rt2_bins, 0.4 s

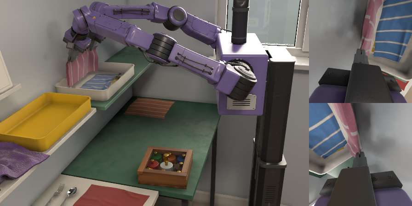R 693 -117 1282, 40 -42 -81, 85 -16 50, 2. L 726 50 1282, 44 -33 -84, -85 16 -51, 2. Base. Camera 212 1430 1709, 12 -90 -41, -99 -11 -3

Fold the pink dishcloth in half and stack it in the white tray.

0 130 128 121 128 128 128 255 130 127 122 128 128 128 255 128 128 128
